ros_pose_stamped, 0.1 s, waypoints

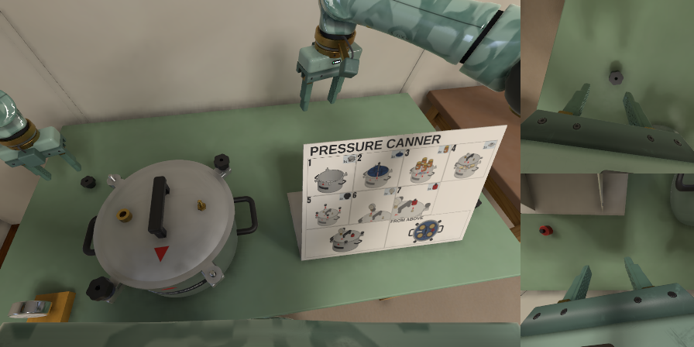R 574 -132 255, 0 0 -100, -36 93 0, 60. L 489 514 101, 0 1 -100, 41 -91 -1, 61. Base. Head 0 56. Camera 132 -1 618, 56 0 -83, 0 -100 0
right_pose: {position: {x: 0.5739, y: -0.1318, z: 0.2548}, orientation: {x: 0.184, y: -0.983, z: -0.002, w: 0.001}}
right_gripper: {position: 0.0601}
left_pose: {position: {x: 0.4888, y: 0.5142, z: 0.1009}, orientation: {x: -0.978, y: -0.207, z: -0.003, w: 0.003}}
left_gripper: {position: 0.0607}
base: {forward: 0.0000, left: 0.0000, turn_left: 0.000}
head: {pan: 0.000, tilt: 0.978}

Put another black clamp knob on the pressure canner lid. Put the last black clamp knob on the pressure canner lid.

right_pose: {position: {x: 0.5739, y: -0.1310, z: 0.2550}, orientation: {x: 0.182, y: -0.983, z: -0.001, w: 0.001}}
left_pose: {position: {x: 0.4875, y: 0.5151, z: 0.1006}, orientation: {x: -0.978, y: -0.207, z: -0.003, w: 0.003}}
base: {forward: 0.0090, left: -0.0044, turn_left: -0.026}
head: {pan: -0.003, tilt: 0.992}
